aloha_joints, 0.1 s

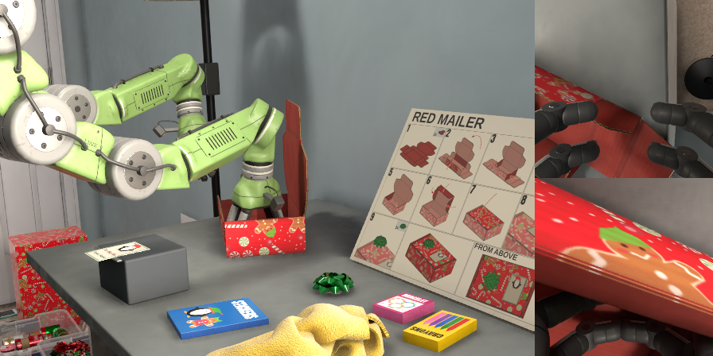R joints -15 18 31 54 54 -123 -121, 574 -16 763, 1 20 -98, -100 -1 -1, 0, tips 18 -6 129, 18 5 128, -18 2 130, -18 -8 130. L joints 13 19 54 32 81 -148 -43, 580 232 856, -6 -35 -94, 11 93 -35, 39, tips 19 28 131, 18 -28 131, -18 -27 131, -18 28 131. Torso joints 632. Base. Camera -95 -1250 1169, 49 85 -19, 86 -50 -5
[0.232, 0.329, 0.949, 0.565, 1.412, -2.586, -0.751, 0.31, 0.019, 0.028, 0.131, 0.018, -0.028, 0.131, -0.018, -0.027, 0.131, -0.018, 0.028, 0.131, -0.260, 0.313, 0.550, 0.934, 0.945, -2.151, -2.111, 0.00, 0.018, -0.006, 0.129, 0.018, 0.005, 0.128, -0.018, 0.002, 0.130, -0.018, -0.008, 0.130, 0.632, 0.000, 0.000, 0.000]

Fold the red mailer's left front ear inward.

[0.166, 0.468, 0.823, 0.506, 1.495, -2.609, -0.793, 0.32, 0.019, 0.028, 0.131, 0.018, -0.028, 0.131, -0.018, -0.027, 0.131, -0.018, 0.028, 0.131, -0.258, 0.298, 0.561, 0.917, 0.946, -2.129, -2.122, 0.00, 0.018, 0.002, 0.127, 0.018, -0.004, 0.125, -0.018, -0.005, 0.125, -0.018, 0.001, 0.126, 0.630, 0.000, 0.000, 0.000]
